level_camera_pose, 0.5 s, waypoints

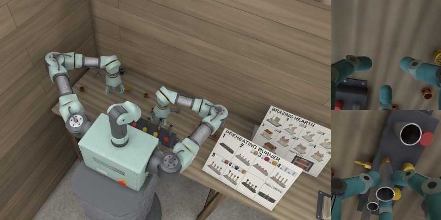R 97 1250 815, 0 100 0, -57 0 -82, 17, tips 0 -17 146, 15 8 146, -14 7 146. L -185 1243 1007, 0 100 0, -26 0 97, 44, tips 0 30 146, 26 -15 146, -26 -15 147. Base. Camera 2232, 8 81 58, 99 -10 0
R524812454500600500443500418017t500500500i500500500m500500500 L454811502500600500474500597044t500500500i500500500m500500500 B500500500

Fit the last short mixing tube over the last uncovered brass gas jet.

R524815454501600502443502418002t500506497i491495496m508495496
